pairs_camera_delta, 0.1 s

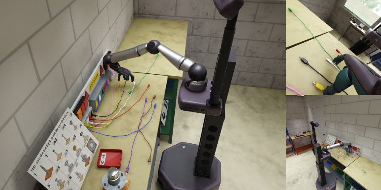R -136 -120 2006, 0 72 70, 100 0 1, 89, tips 15 -5 125, 23 99 126, 6 99 125, -10 40 66, -22 39 59. Base. Camera 2070, 0 -78 -62

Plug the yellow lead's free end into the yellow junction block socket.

position x=-2 y=+4 z=+5 rotation rx=+0.0 ry=+0.8 rz=+0.6 grip=-1 thumb thumb_x=+0 thumb_y=+0 thumb_z=+0 index index_x=+0 index_y=+0 index_z=+0 middle middle_x=+0 middle_y=+0 middle_z=+0 ring ring_x=+0 ring_y=+0 ring_z=+0 little little_x=+1 little_y=+0 little_z=+0 | base forward=+0 left=+0 turn_left=+0.0
